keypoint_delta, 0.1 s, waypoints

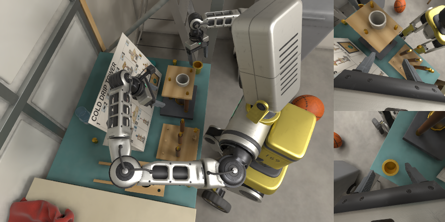R 128 865 747, 14 96 -22, -85 0 -53, 84. L -69 727 438, 51 83 21, 37 1 -93, 76. Base. Camera 971, -4 89 45, 100 5 0

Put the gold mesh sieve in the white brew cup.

R500505501499500499498500500 L478508467492507501485508498 B499500500
